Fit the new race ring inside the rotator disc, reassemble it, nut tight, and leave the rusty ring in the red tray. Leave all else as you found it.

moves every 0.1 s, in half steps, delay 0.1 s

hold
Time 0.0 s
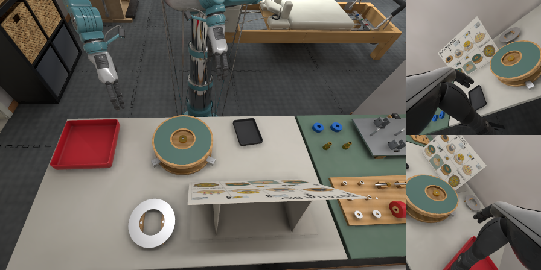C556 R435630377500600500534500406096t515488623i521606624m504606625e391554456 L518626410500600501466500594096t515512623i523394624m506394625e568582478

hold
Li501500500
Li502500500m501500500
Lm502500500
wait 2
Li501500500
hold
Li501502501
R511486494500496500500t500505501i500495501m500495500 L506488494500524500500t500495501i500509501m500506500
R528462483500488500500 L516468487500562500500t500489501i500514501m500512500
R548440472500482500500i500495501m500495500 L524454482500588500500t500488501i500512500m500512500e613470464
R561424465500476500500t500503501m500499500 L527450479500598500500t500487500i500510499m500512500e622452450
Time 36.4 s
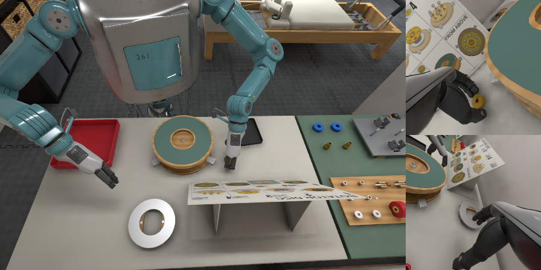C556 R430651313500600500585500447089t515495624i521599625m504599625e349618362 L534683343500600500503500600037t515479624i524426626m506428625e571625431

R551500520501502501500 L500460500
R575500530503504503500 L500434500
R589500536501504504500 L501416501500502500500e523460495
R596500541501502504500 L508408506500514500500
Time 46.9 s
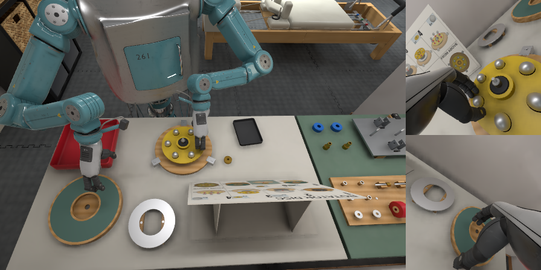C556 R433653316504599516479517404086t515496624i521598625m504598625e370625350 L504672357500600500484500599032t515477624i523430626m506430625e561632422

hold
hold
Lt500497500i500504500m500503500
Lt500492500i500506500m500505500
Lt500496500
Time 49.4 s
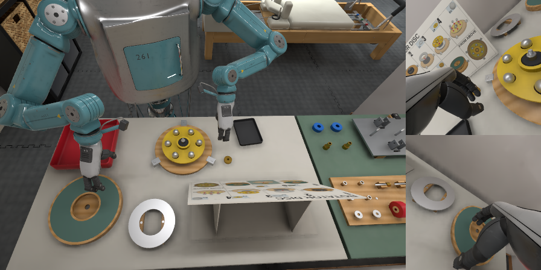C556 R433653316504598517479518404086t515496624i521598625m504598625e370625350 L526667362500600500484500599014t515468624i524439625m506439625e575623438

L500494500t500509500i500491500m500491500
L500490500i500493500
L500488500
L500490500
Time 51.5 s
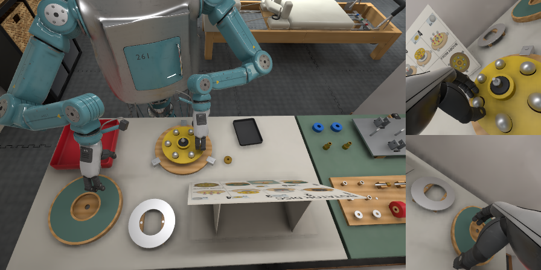C556 R433653316504598517479518404086t515496624i521598625m504598625e370625350 L504672357500600500484500599032t515477624i524429625m506429625e561633423

L503498503i500509500m500509500
L511480503t500495500i500504500m500506500
L527462505t500496500i500505500m500504500
L558470513t500496500m500503500
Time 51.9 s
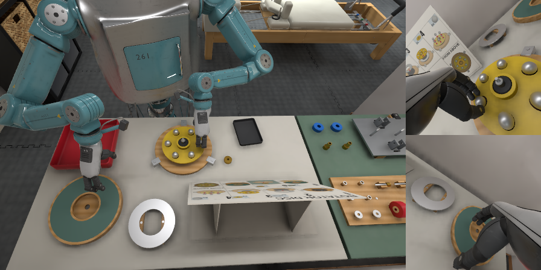C556 R433653316504598517479518404086t515496624i521598625m504598625e370625350 L506669357500600500485500599021t515472624i524436625m506436625e562632423

L585490521
L599504526m500501500e563456576
L600506528t500494498i499503499m500503499
L600504525t500499500i500501500m501500500
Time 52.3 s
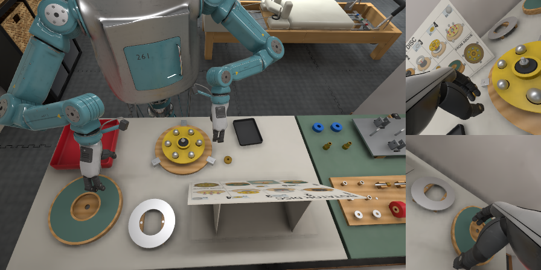C556 R433653316504598517479518404086t515496624i521598625m504598625e370625350 L523667362500600500484500599015t515469624i524438625m506439625e572625434

L600504525t500497500i500502500m500501500
L600506525t501495499i500502499m500502499
L600506525t500501501i500499501m500499501
L600504525500498500500i500498501
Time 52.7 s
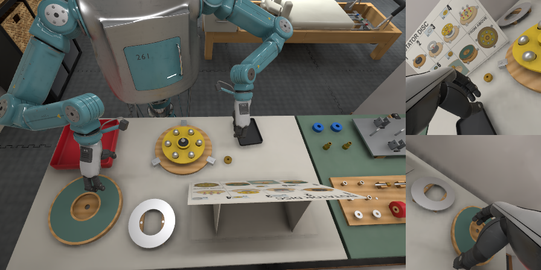C556 R433653316504598517479518404086t515496624i521598625m504598625e370625350 L541668366500600500484500599010t515465624i524441625m506440625e581615450

L597508525i500498501
L580526522
L561544516t500501500
L534552509
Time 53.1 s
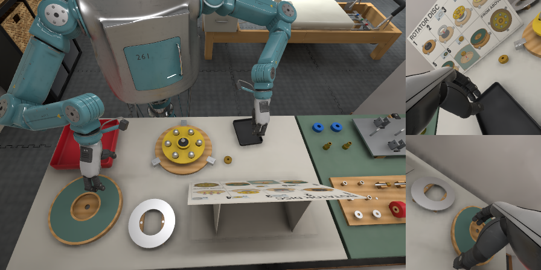C556 R433653316504598517479518404086t515496624i521598625m504598625e370625350 L561671371499600499483500599013t515467625i524439626m506439626e584606462

L511548503
L499530501
L497512500
hold
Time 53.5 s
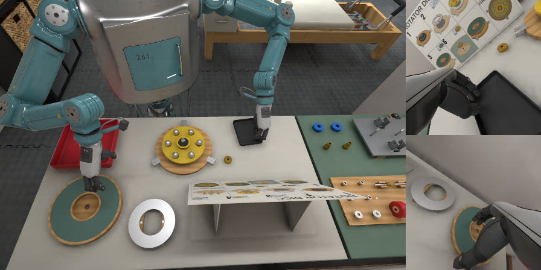C556 R433653316504598517479518404086t515496624i521598625m504598625e370625350 L565680372499600500483500599014t515468625i523439626m506439626e583608462

L500500500
hold
L500484500t500505500i500495500m500495500
L500456500t500510500i500490500m500491500
L483442494t500509500
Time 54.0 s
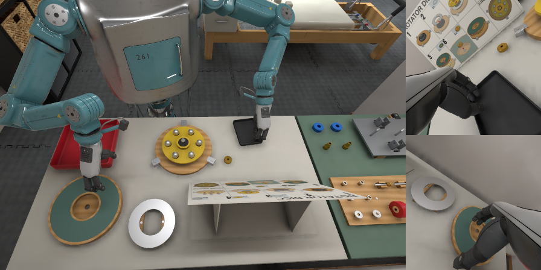C556 R433653316504598517479518404086t515496624i521598625m504598625e370625350 L565679372500600500483500599015t515468625i523438626m506438626e583608463

L451450487e503496480
L424468479m500498500
L408482475
L403492475
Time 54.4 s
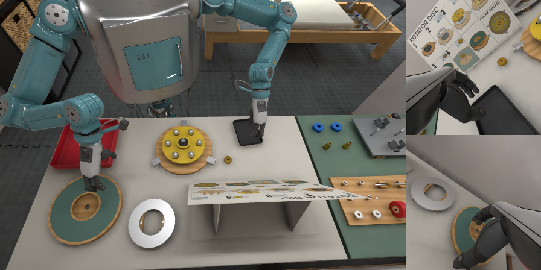C556 R433653316504598517479518404086t515496624i521598625m504598625e370625350 L556669370500600500483500599032t515477625i524429626m506430626e583607459

L400496475
L400496475
L398496474500502500500e465548422
L398496474
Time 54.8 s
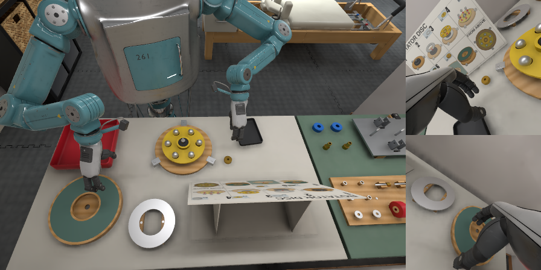C556 R433653316504598517479518404086t515496624i521598625m504598625e370625350 L536668365500600500483500599033t515477625i524429626m506429626e579618446

L400496475
L400498475
L403498475
L422510481
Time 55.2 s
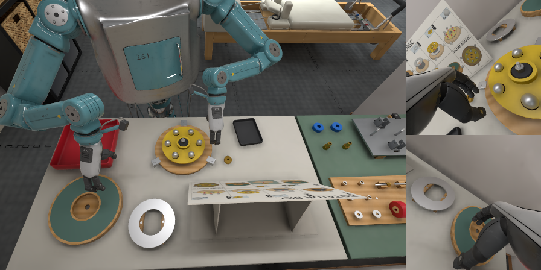C556 R433653316504598517479518404086t515496624i521598625m504598625e370625350 L515667359500600500484500599033t515477625i524429626m506429626e568628429

L459530490e472518477
L487534498
L500520500
hold
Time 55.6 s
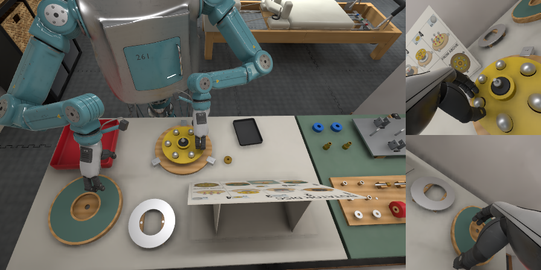C556 R433653316504598517479518404086t515496624i521598625m504598625e370625350 L504671357500600500484500599033t515477625i524429626m506429626e561633422

hold
Lt500496500i500504500m500503500
Lt500494500i500506500m500506500
Lt500494500
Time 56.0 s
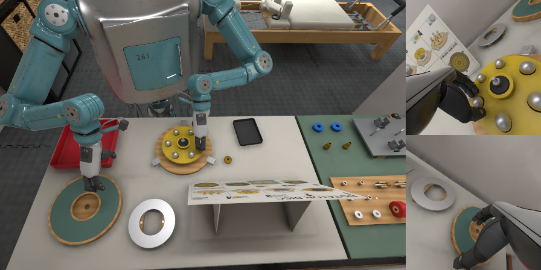C556 R433653316504598517479518404086t515496624i521598625m504598625e370625350 L504672357500600500484500599033t515477625i524429626m506429626e561633423

Lt500494500i500506500m500506500
Lt500495500i500505500m500505500
Lt500496499i500502499m500502499
Lt501493498i500502499m500503498
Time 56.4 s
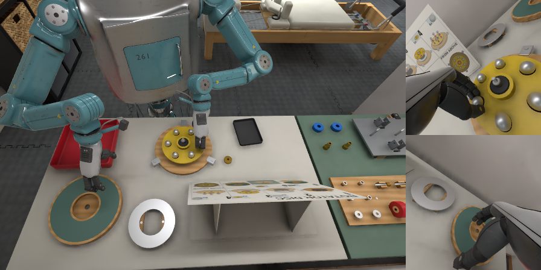C556 R433653316504598517479518404086t515496624i521598625m504598625e370625350 L504672357500600500484500599020t515472625i524437626m506436626e561633423

Lt501489496i499503498m500505497
L501496501t501490497
L511478503t500490497i499505499m499506498
L525460506t500491498
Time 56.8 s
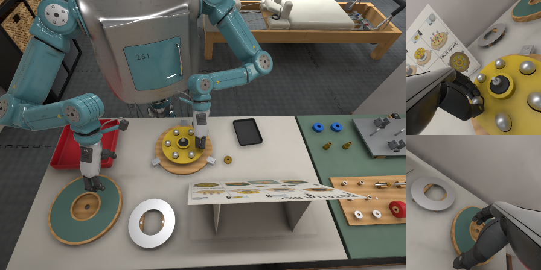C556 R433653316504598517479518404086t515496624i521598625m504598625e370625350 L504672357500600500484500599018t516469624i523438625m507436625e561633423

L558470513
L585490521i500504499m500506498
L599504526
L600504525
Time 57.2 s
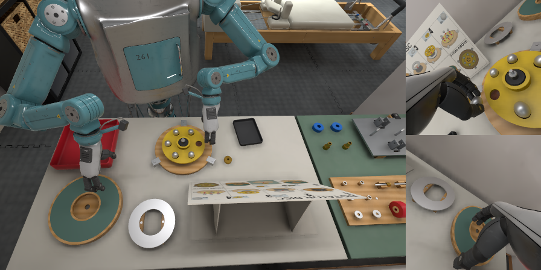C556 R433653316504598517479518404086t515496624i521598625m504598625e370625350 L515667359500600500484500599017t515470624i523439625m506436625e569628430

L600504525e549446578
L600504525e542442574
L600504525501498499500
L600504525
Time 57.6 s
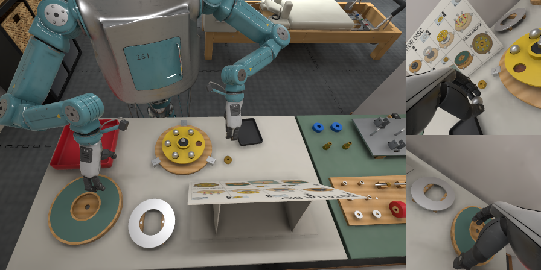C556 R433653316504598517479518404086t515496624i521598625m504598625e370625350 L536668365500600500484500599017t515470624i524439625m506436625e579617446

L600504525
L597508525
L580526522
L561544516
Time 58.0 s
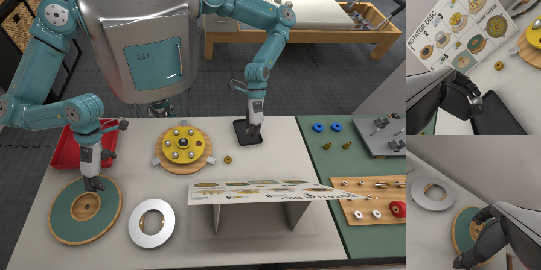C556 R433653316504598517479518404086t515496624i521598625m504598625e370625350 L557669370500600500484500599017t515470624i524439625m506436625e583607459

L534552509
L513548504
L500530500
hold
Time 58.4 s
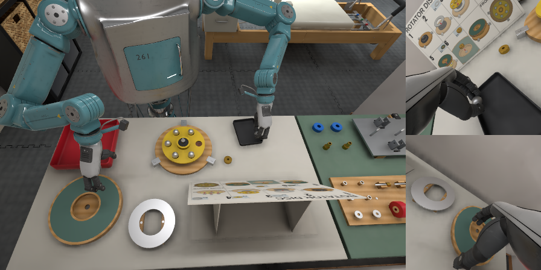C556 R433653316504598517479518404086t515496624i521598625m504598625e370625350 L565679372500600500483500599017t515470624i524439625m506436625e583607462

hold
hold
Lt500495499i500501500m500503499
L500500500500502500500t500501500i500501500m500501500
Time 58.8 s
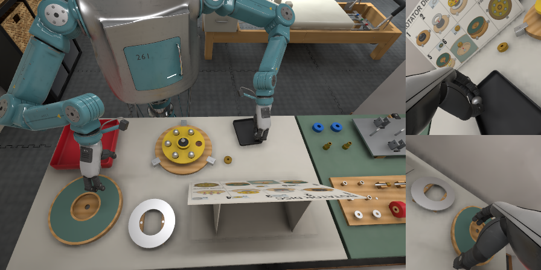C556 R433653316504598517479518404086t515496624i521598625m504598625e370625350 L565680372500600500483500599017t515470624i524439625m506436625e583608462

Li500499500m500499500
L500496500t500502500i500498500m500498500
L500472500t500502500i500497500m500497500
L496446499t500502500i500497500m500497500
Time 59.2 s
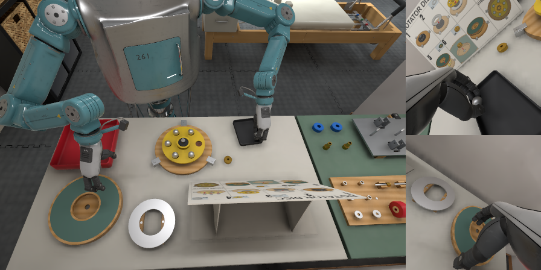C556 R433653316504598517479518404086t515496624i521598625m504598625e370625350 L565679372500600500484500599021t515472624i524437625m506435626e583608462

L470436487500506500500t500505500i500493500m500495500
L437444473500516500500
L406462458500528500500i500495500e498520443
L387482451500534500500
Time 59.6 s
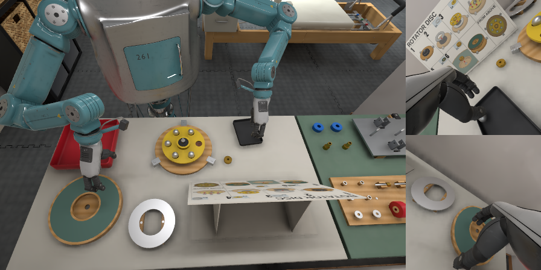C556 R433653316504598517479518404086t515496624i521598625m504598625e370625350 L556667368500600500492500600031t515476624i524431625m506430626e584606460

L379492448500536500500
L377494449501536501500
L377492449501536501500
L377492446499536501500
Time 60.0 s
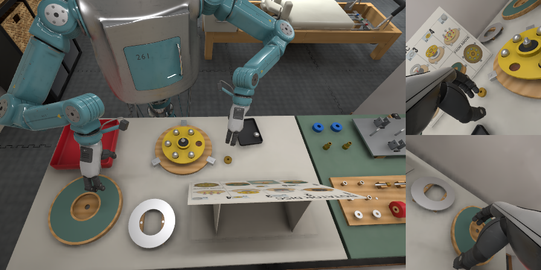C556 R433653316504598517479518404086t515496624i521598625m504598625e370625350 L531665358500600501518499598032t515477624i524430625m506429626e580614443

L377494446499536501500e453524401
L380496449500536500500e447516400
L393508457500532500500e446516416
L411526464499526501500e447520437
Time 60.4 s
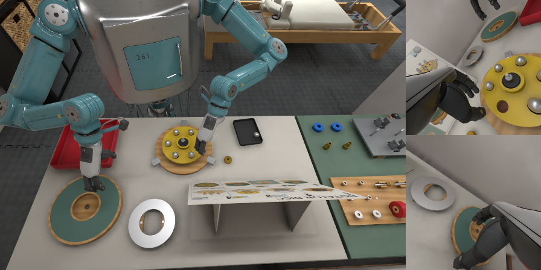C556 R433653316504598517479518404086t515496624i521598625m504598625e370625350 L506664347500600501543499590033t515477624i524429625m506429626e570620422

L448538478499516501500
L482542493
L500528500
hold
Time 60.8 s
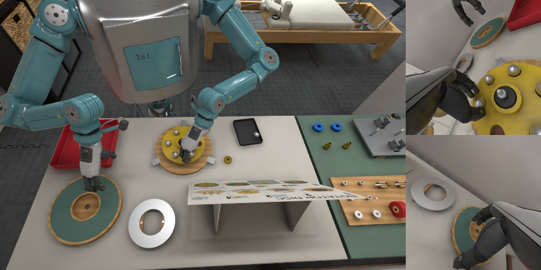C556 R433653316504598517479518404086t515496624i521598625m504598625e370625350 L497671343500600501551499586033t515477624i524429625m506429626e562624414

hold
hold
Lt500494500i500505500m500506500
hold
Lt500494500m500506500
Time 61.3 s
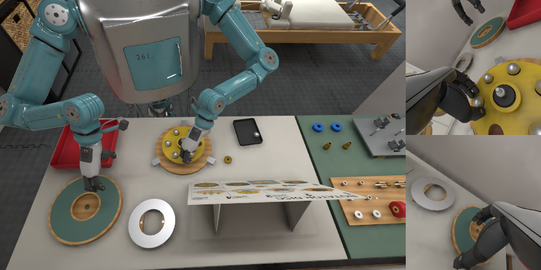C556 R433653316504598517479518404086t515496624i521598625m504598625e370625350 L497672343500600500551500586031t515476624i524430625m506430626e562624414

Lt500495500i500505500m500505500
Lt500496500i500505500
Lt500498499i499500500m500502499
Lt500494498i499501499m500503498
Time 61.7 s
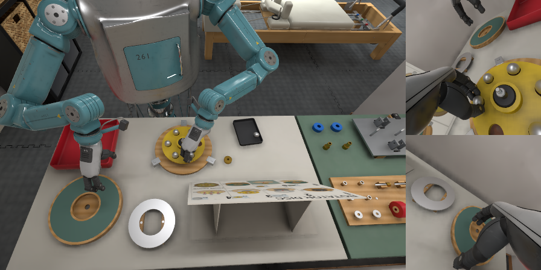C556 R433653316504598517479518404086t515496624i521598625m504598625e370625350 L497672343500600500551500586019t515471625i524436625m506436626e562624414

Lt500493498
L506500506500484500500t500494498
L517498514500456500500t500494499i500503500m500504499
L525498523500436500500
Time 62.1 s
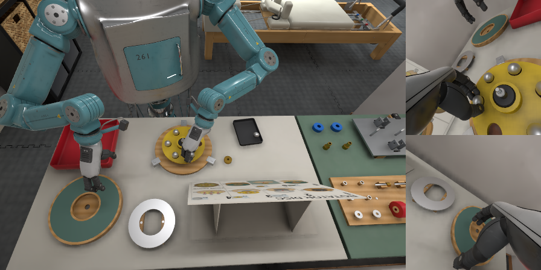C556 R433653316504598517479518404086t515496624i521598625m504598625e370625350 L497672344500600500548500588019t515470624i523436625m506436625e562625415

L525500529500428500500t500493498i500504499m500505498
L522490526500442500500t500492498m500506498
L522468517499468499500t500491498i499504499
L539464517499488499500
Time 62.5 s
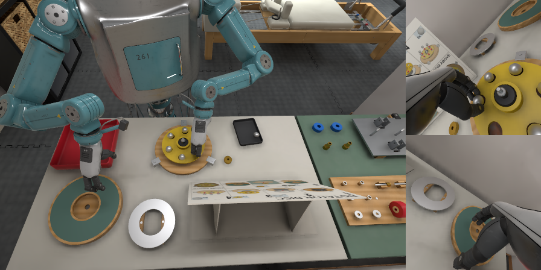C556 R433653316504598517479518404086t515496624i521598625m504598625e370625350 L503670349500600500502500600018t515469624i524437625m506437625e561631420

L565482526500494500500t500492498i499503499m500505498e546474541
L586498533501492499500t500491497i499504499e556470563
L592504536500492500500e554468573
L593506538500492500500
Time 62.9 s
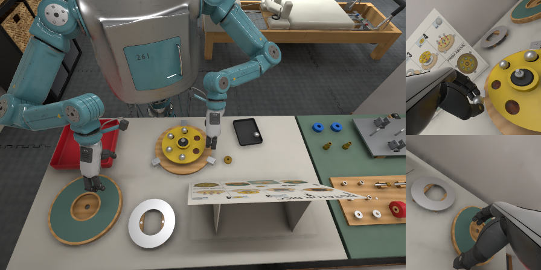C556 R433653316504598517479518404086t515496624i521598625m504598625e370625350 L517667355500600500496501600017t515469624i524437625m506437625e569627428

L593506538500492500500
L593502535501492499500
L592504536503492500500
L592504536500492500500
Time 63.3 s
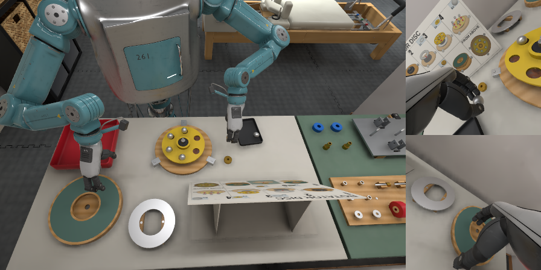C556 R433653316504598517479518404086t515496624i521598625m504598625e370625350 L536668362500600500490500599017t515469624i524437625m506437625e578619444

L593506538500492500500
L583516533500492500500
L565536526500494500500
L539550515501496499500
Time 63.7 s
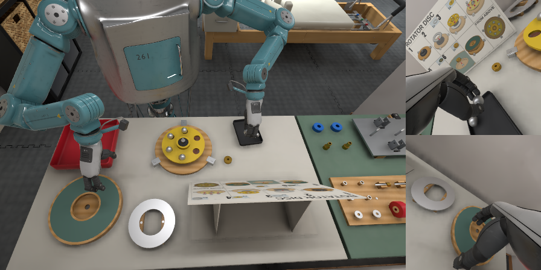C556 R433653316504598517479518404086t515496624i521598625m504598625e370625350 L553670369500600500485500599017t515469624i524437625m506437625e582610458

L517552506
L503538503
L499518501
hold
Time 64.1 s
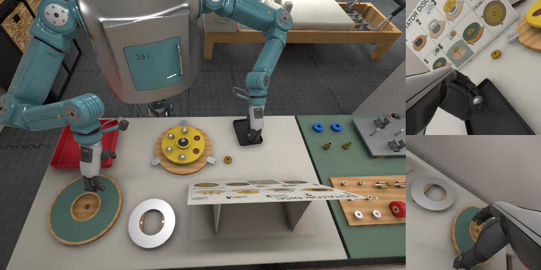C556 R433653316504598517479518404086t515496624i521598625m504598625e370625350 L558680371500600500483500599017t515469624i524437625m506437625e582612460

hold
L500500500499502501500t500493498i500503499m500504498
Lt500498500i500501500m500501500
L500500500500502500500t500501500i500499500m500499500
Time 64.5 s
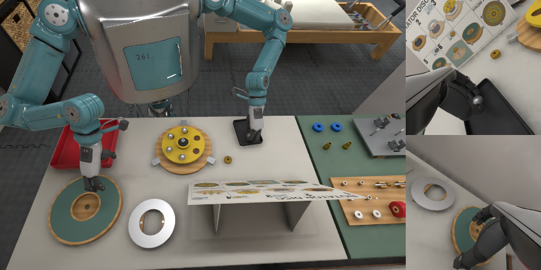C556 R433653316504598517479518404086t515496624i521598625m504598625e370625350 L558680371500600500484500599018t515469624i524437625m506437625e582612460

L500496500t500501500i500498500m500499500
L500476500t500502500i500498500m500498500
L497452497t500502500i500497500m500497500
L479438490500508500500t500506500i500495500m500493500
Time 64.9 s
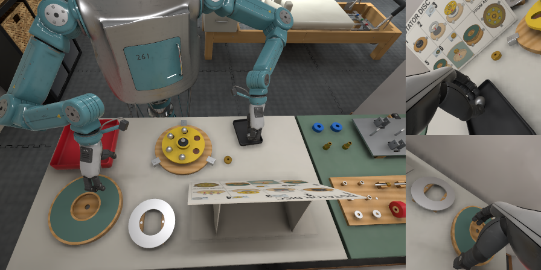C556 R433653316504598517479518404086t515496624i521598625m504598625e370625350 L558678371500600500484500599021t515471624i524435625m506436625e582611461

L456440481500522500500i500495500e506486477
L425460467500538500500e500504455
L404480457500550500500m500499500
L392492452500558500500
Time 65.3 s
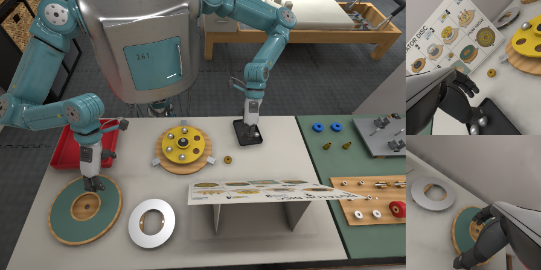C556 R433653316504598517479518404086t515496624i521598625m504598625e370625350 L549667367500600500499500600032t515476624i524430625m506429625e583609456

L389494452500560500500
L389494452500558500500
L392494452500558500500
L392494452500558500500
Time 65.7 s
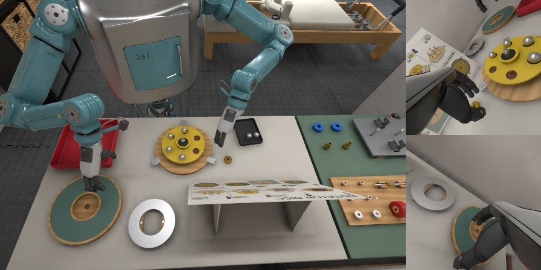C556 R433653316504598517479518404086t515496624i521598625m504598625e370625350 L526665357500600500540500592033t515477624i524429625m506429625e579615438

L392494452500558500500
L392494452499558501500
L394496452499556501500
L408514461500548500500
